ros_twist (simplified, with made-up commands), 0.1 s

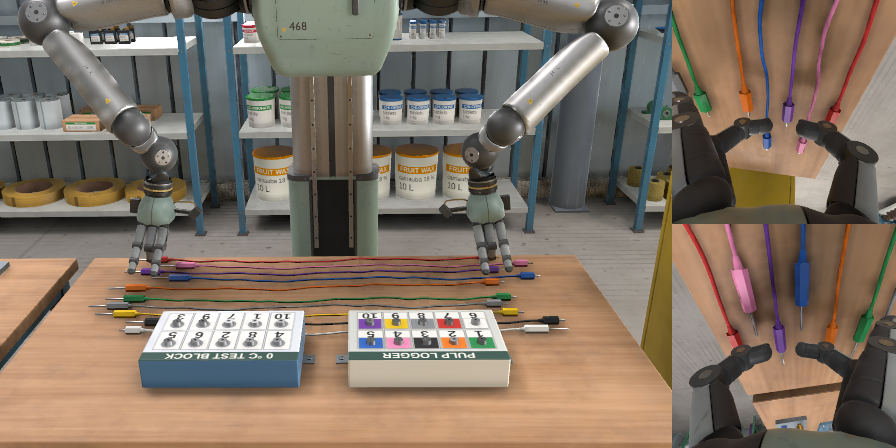R 226 -379 41, 9 -12 -99, 100 1 9, 24, tips 0 -22 129, 23 100 131, 0 20 130, -23 100 131. L 221 345 41, 9 12 -99, -100 -1 -9, 24, tips 0 22 129, 23 -100 131, 0 -20 131, -23 -101 131. Base. Camera 1563 67 671, -92 -3 -38, -3 100 -2

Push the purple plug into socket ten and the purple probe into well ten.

right_twist: {linear: {x: 0.001, y: 0.000, z: -0.005}, angular: {x: 0.00, y: 0.01, z: -0.05}}
right_gripper: {position: 0.024}
right_thumb: {thumb_x: 0.000, thumb_y: 0.000, thumb_z: 0.000}
right_index: {index_x: 0.000, index_y: 0.000, index_z: 0.000}
right_middle: {middle_x: 0.000, middle_y: 0.000, middle_z: 0.000}
right_ring: {ring_x: 0.000, ring_y: 0.000, ring_z: 0.000}
left_twist: {linear: {x: 0.000, y: 0.000, z: 0.000}, angular: {x: 0.00, y: 0.00, z: 0.00}}
left_gripper: {position: 0.024}
left_thumb: {thumb_x: 0.000, thumb_y: 0.000, thumb_z: 0.000}
left_index: {index_x: 0.000, index_y: 0.000, index_z: 0.000}
left_middle: {middle_x: 0.000, middle_y: 0.000, middle_z: 0.000}
left_ring: {ring_x: 0.000, ring_y: 0.000, ring_z: 0.000}
cmd_vel: {linear: {x: 0.000, y: 0.000}, angular: {z: 0.00}}
